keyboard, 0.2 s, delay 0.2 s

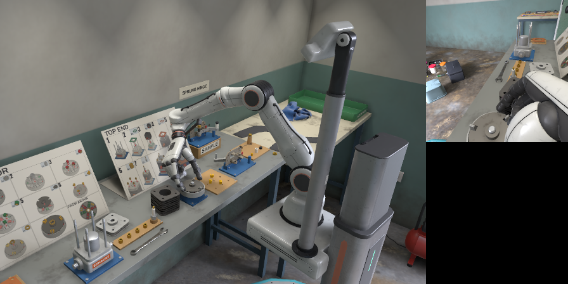R -53 798 1288, 51 79 -35, -58 1 -81, 57, tips 21 13 177, 21 120 178, 9 62 104, -14 58 90, -30 55 83. Base. Camera 875, 2 43 90, 100 -5 0

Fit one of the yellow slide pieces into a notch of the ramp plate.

> r16 x1 thumb 0 2 0 ring 0 -1 0
